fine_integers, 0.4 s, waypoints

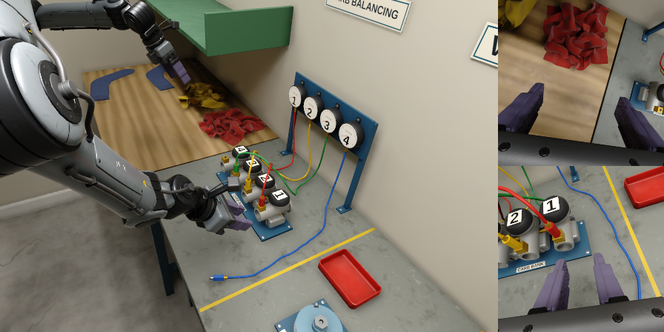R 339 -390 940, 73 4 -68, -5 -99 -11, 34. L 383 164 1069, 44 -11 -89, 12 -98 18, 94. Base. Camera 92 -834 1506, 39 67 -63, 88 -47 4
33898,-38972,94025,-28011,1416,-12142,3416,38344,16420,106915,29083,2415,6712,9400,0,0,0

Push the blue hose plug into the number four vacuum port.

30243,-41937,92867,-29939,3740,-5972,3416,38365,16431,106893,29088,2413,6713,9400,0,-14,0
